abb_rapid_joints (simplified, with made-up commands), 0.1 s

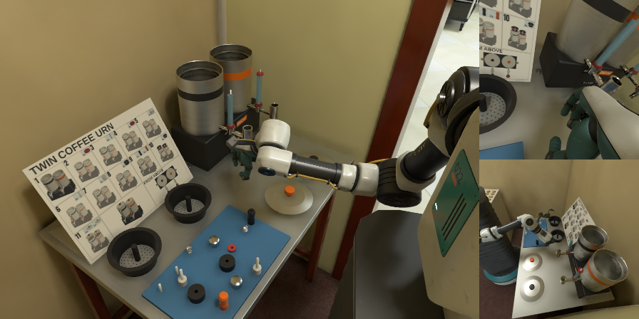R joints -1 26 101 -2 -72 66, 443 -425 122, 17 12 -98, 57 -82 0, 21, tips 17 22 107, 17 72 108, 6 44 74, -9 40 66, -21 39 59. Torso joints 450. Base. Camera 249 350 833, 18 -75 -64, -97 -24 1
MoveAbsJ [-0.9,25.6,101.0,-1.7,-71.5,66.5], v10, fine, tool0;
g_MoveTo 21.4;
Set_thumb [16.8,21.5,106.6];
Set_index [16.7,72.4,107.8];
Set_middle [6.2,43.5,74.0];
Set_ring [-9.5,39.8,66.4];
Set_little [-21.2,38.8,59.3];
Set_torso [449.5];
Set_base [0.0,0.0,0.0];

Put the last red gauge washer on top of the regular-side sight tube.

MoveAbsJ [-1.0,25.6,101.1,-1.8,-71.6,66.5], v10, fine, tool0;
Set_thumb [16.1,21.4,106.6];
Set_index [16.9,72.4,107.7];
Set_middle [6.2,43.9,73.6];
Set_little [-21.0,38.8,59.3];
Set_base [-1.2,1.6,0.1];
